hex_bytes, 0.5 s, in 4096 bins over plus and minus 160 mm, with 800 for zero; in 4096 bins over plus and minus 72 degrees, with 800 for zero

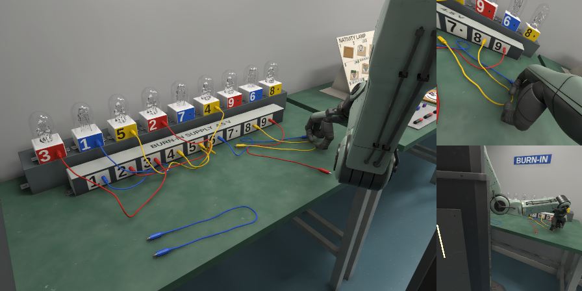R 340 551 935, -14 99 -4, -28 0 96, 9, tips 22 37 129, 23 76 131, 8 53 85, -14 49 76. Base. Camera 554, 0 51 86, 100 0 0

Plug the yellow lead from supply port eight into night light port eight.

9A4829600800800800E428008008008057F08028008028497FF801811800800800
